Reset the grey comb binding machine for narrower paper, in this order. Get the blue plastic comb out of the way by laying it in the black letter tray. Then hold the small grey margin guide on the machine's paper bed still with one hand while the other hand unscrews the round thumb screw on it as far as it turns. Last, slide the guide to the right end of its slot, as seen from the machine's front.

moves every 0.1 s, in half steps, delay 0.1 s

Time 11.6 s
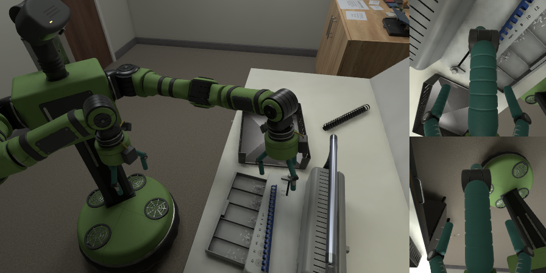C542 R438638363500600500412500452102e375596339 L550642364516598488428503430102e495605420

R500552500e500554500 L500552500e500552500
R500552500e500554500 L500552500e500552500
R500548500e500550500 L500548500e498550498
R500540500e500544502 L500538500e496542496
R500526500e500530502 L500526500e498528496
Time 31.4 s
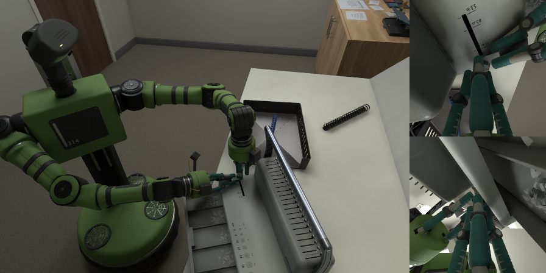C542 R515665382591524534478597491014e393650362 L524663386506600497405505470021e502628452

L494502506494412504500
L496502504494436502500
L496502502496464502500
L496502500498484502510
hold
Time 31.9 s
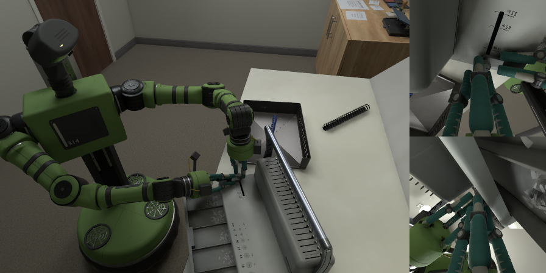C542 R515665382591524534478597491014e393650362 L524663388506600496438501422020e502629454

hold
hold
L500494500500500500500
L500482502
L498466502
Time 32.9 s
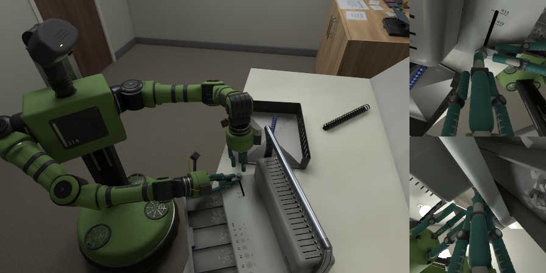C542 R515665382591524534478597491014e393650362 L523653388506600496439500421030e502625452

hold
hold
hold
R503500480500504500500 L504504496500500492470
R505500458500508500500 L506508494501500482500
R508500436500512500500 L508514490503498470500
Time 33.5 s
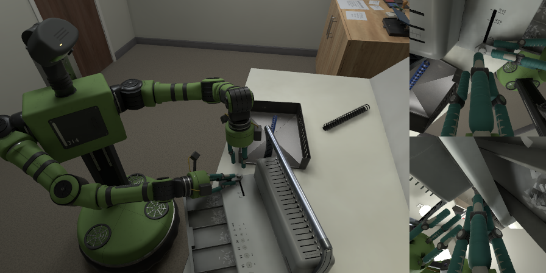C542 R515665382591524534478597491014e393649362 L522650388506600496439501421030e502622452

R510500430500512500500 L508518486503498462500
R508500438500512500500 L510520484503498458500
R508500448500510500500 L510520484503500456500
R505500462500508500500 L510518484503500456500
R505500470500506500500 L508516484503500458500
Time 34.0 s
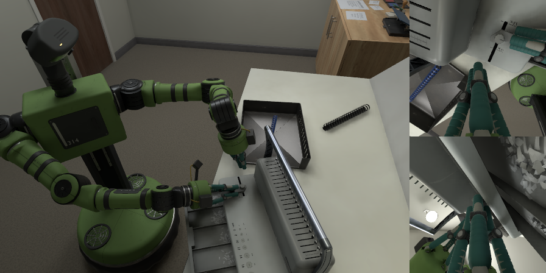C542 R516665370593524528477597493014e394648363 L524653386531595498442518420002e502624452

L508514488501500466500
R502500490 L506512490501500474500
hold
hold
L500500498500500498500
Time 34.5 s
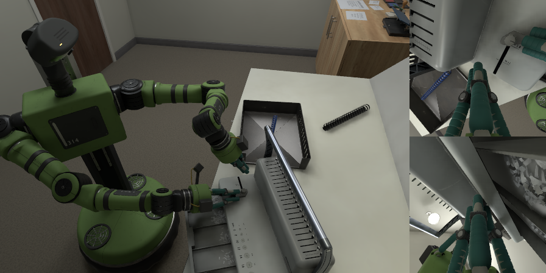C542 R517665366594524526477597494014e394648363 L526656383552585500448531420002e502626451

hold
hold
R500498498500502500510 L508508496
R496494498 L516516492
R476478493 L522520493
R450460487500500500509 L522518495
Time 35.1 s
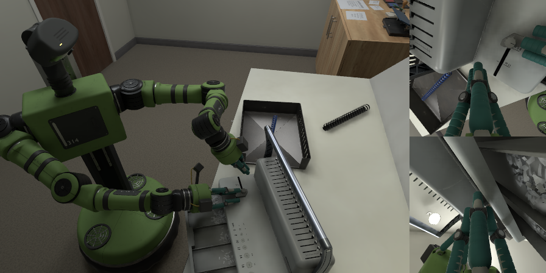C542 R517665366594524525477597494024e394648363 L527657383553585500449532420002e502626450

R424432482 L522510499
R411416481500500500540 L522504501
R416418484500498500540 L534500503500504500500
R430432488500498502540 L546500503500510500500
R456458493502498502535 L558500504500514498500
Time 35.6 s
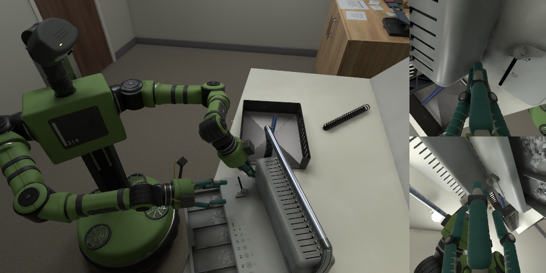C542 R504652362594524524477597493067e380637343 L531659382552585500448532421002e502627451

L574500504500514496500
L578502500498516496500
L580502498498518496500
R504504498500500500500 L578504494498522496500
L578504492498522498500
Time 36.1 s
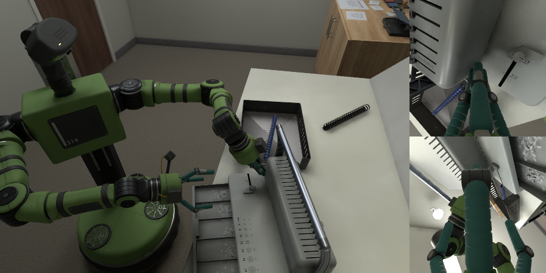C542 R497646361594524525477597494102e375632338 L541659383552585495440532426002e502627453

L580506488498522496500
L578506486498522498500
L583508482498522496500
L577510478498524498500
Re502500500 L575510476498524498500e501494478
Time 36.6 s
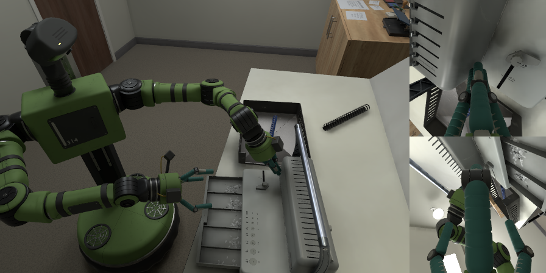C542 R497646362594524525477597494102e375632338 L554658383551585488431532436002e502626453

R508506496 L573510472498524498500
L575510470496524496500
L569508468498524498500
L563508470498522498500
L559508468498520498500
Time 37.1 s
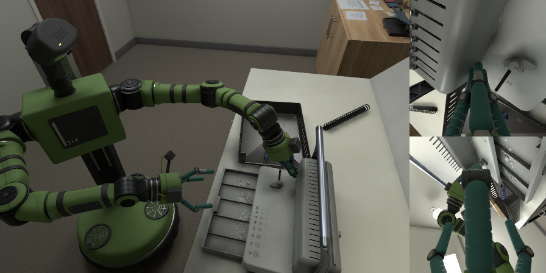C542 R497646362594524525477597494102e375632338 L565658380549585481423532445002e502625448

L545508471
L525508477
L496506488498506498500
L472502499
L456486511
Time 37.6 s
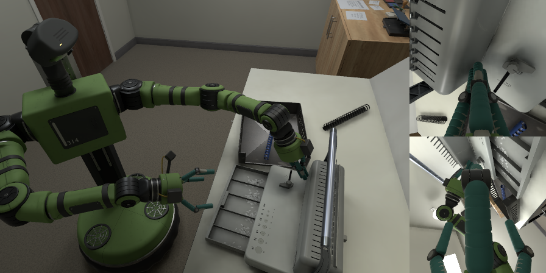C542 R498647362594524525477597494102e375632338 L572658378547585477418532453002e502625443

L447460530
L445428540
L447412544500500502540
L455416541500500502540
L465430533500500502540
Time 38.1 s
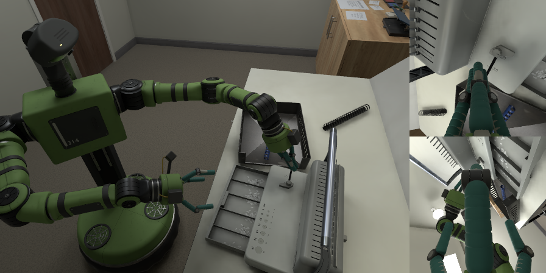C542 R498647361594524525477597494102e375632338 L564652382547584475418533454002e502624454

L477456521500500502537
R500500500 L490478512
hold
hold
hold
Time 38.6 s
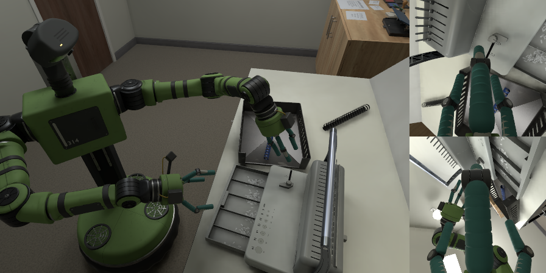C542 R498647361594524525477597494102e375632338 L558641387547585475417532454051e502621458

hold
hold
hold
hold
hold
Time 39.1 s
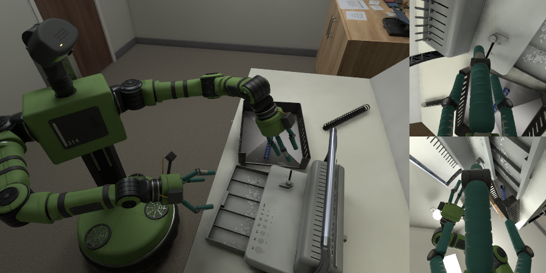C542 R498647361594524525477597494102e375632338 L558641387546585475417532454051e502621458

hold
hold
hold
hold
hold
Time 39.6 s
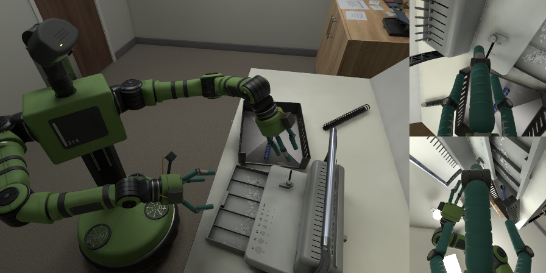C542 R498647361594524525477597494102e375632338 L558641387546585475417532454051e502621458

done
